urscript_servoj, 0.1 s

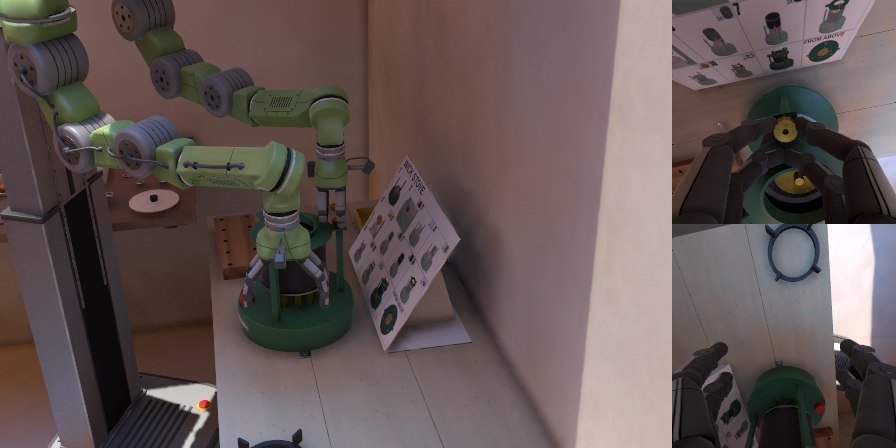R joints 19 28 60 15 135 126 -79, 612 -377 248, 0 0 -100, -96 -27 0, 119, tips 19 -67 146, 18 68 147, -18 67 147, -18 -68 147. L joints -26 41 34 27 134 128 -98, 614 -66 241, 0 0 -100, 20 -98 0, 16, tips 19 17 145, 18 -15 145, -18 -5 142, -18 5 142. Torso joints 813. Base. Camera 1011 -1473 1034, -23 84 -48, 97 25 -2
servoj([0.3274, 0.4811, 1.0392, 0.2544, 2.3593, 2.2067, -1.3858]) # right
rq_move(14) # right
set_thumb([0.019, -0.067, 0.146]) # right
set_index([0.018, 0.068, 0.147]) # right
set_middle([-0.018, 0.067, 0.147]) # right
set_ring([-0.018, -0.068, 0.147]) # right
servoj([-0.4623, 0.7158, 0.5983, 0.4790, 2.3417, 2.2324, -1.7028]) # left
rq_move(224) # left
set_thumb([0.019, 0.017, 0.145]) # left
set_index([0.018, -0.015, 0.145]) # left
set_middle([-0.018, -0.005, 0.142]) # left
set_ring([-0.018, 0.005, 0.142]) # left
set_torso([0.813])
set_base([0.000, 0.000, 0.0000])

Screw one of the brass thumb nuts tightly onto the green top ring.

servoj([0.3296, 0.4677, 1.0552, 0.2572, 2.3566, 2.2124, -1.3910]) # right
set_ring([-0.018, -0.067, 0.147]) # right
servoj([-0.4660, 0.6899, 0.6338, 0.4758, 2.3371, 2.2427, -1.7828]) # left
rq_move(253) # left
set_thumb([0.018, -0.010, 0.132]) # left
set_index([0.021, 0.022, 0.122]) # left
set_middle([-0.018, 0.022, 0.124]) # left
set_ring([-0.018, -0.022, 0.124]) # left
